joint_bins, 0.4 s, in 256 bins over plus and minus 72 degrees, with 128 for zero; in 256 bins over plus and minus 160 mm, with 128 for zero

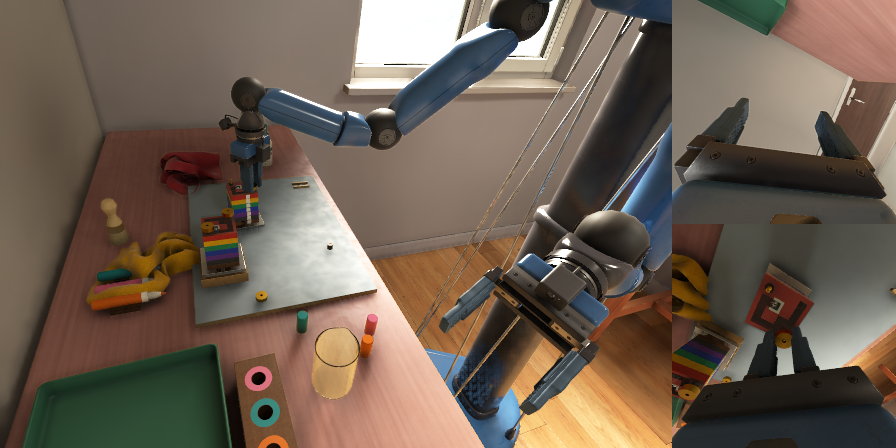R joints 12 37 71 0 -108 -147, 626 -334 137, 1 0 -100, -71 -70 0, 24. L joints 17 -14 144 0 -57 8, 486 344 308, 91 28 -30, -33 93 -13, 94. Torso joints 844. Base. Camera 740 496 626, -32 -74 -59, -94 33 9

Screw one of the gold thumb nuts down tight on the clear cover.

128 127 129 128 128 162 0 128 128 128 128 128 128 255 128 128 128 128
